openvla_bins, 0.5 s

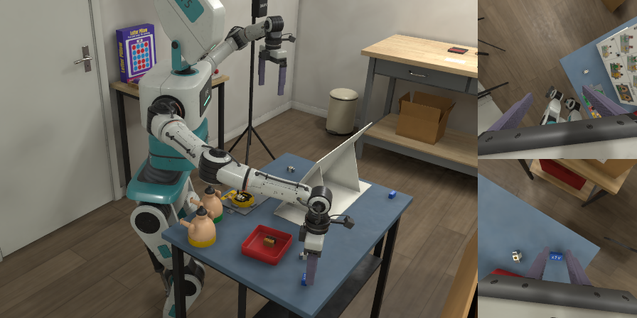R 210 337 1382, -2 88 47, -27 45 -85, 43. L 133 -300 1973, -2 88 47, 52 41 -75, 128. Base. Camera 979, 2 -88 -47

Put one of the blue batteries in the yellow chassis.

128 135 132 128 126 128 48 128 128 128 128 128 128 255 128 128 128
